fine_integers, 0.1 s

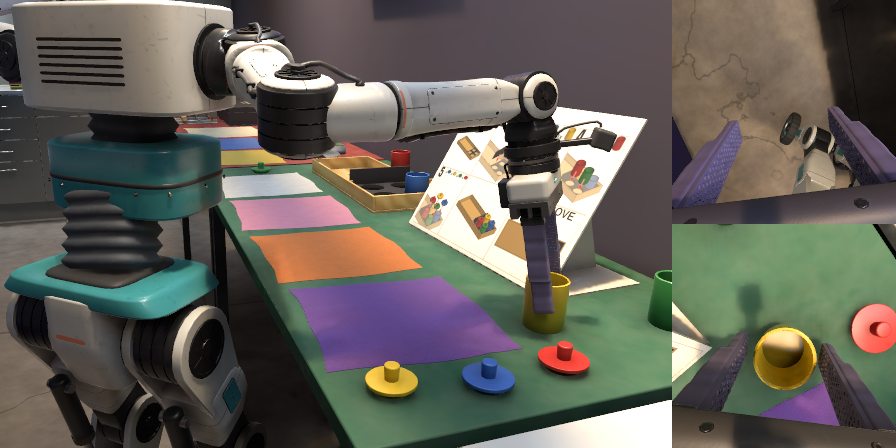R 12 -700 49, -1 -21 -98, -100 7 0, 73. L 330 419 226, -1 -1 -100, 57 -82 0, 90. Base. Camera -775 -716 361, 89 37 -29, 38 -92 1
1212,-69963,4920,20274,-21832,2183,7320,32972,41901,22641,29935,9378,-125,8992,0,0,0

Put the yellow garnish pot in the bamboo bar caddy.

1216,-69980,4940,20271,-21832,2212,6820,32970,41896,22640,29935,9377,-125,8992,0,-2,2
